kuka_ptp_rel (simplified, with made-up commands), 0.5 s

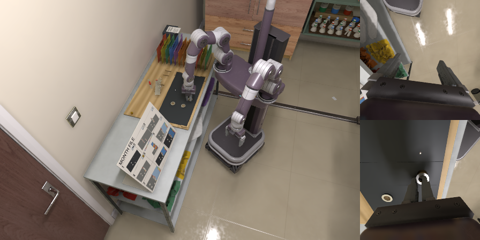R joints 12 12 47 109 2 11 -54, 335 -248 33, 2 0 -100, -63 77 -1, 14. L joints 7 18 24 108 0 30 -7, 403 229 114, 0 0 -100, 0 100 0, 94. Torso joints 685. Base. Camera 1134 679 1482, -35 -47 -81, -74 67 -6

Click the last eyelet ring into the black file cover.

R: PTP_REL {A1 -0.21, A2 -1.75, A3 -0.02, A4 2.10, A5 -1.90, A6 0.13, A7 2.08}
R: GRIP(47.0)
L: PTP_REL {A1 0.02, A2 -0.01, A3 0.05, A4 0.05, A5 0.01, A6 -0.10, A7 -0.03}
